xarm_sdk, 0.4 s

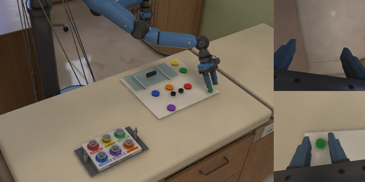R 665 -621 838, 19 -47 -86, -93 -38 0, 37. L 530 67 816, 0 0 -100, 0 100 0, 94. Base. Camera -171 -1821 1925, 26 73 -63, 95 -30 4
right.set_servo_cartesian([664.8, -621.2, 838.0, 180.0, -30.2, -67.8])
right.set_gripper_position(334)
left.set_servo_cartesian([529.5, 67.5, 815.6, 180.0, 0.0, -180.0])
left.set_gripper_position(850)
base.move(0.0, 0.0, 0.0)

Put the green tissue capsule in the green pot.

right.set_servo_cartesian([665.9, -622.4, 817.2, 180.0, -30.2, -67.8])
left.set_servo_cartesian([529.4, 67.2, 815.7, 180.0, 0.0, -180.0])
base.move(-0.1, 0.2, 0.0)
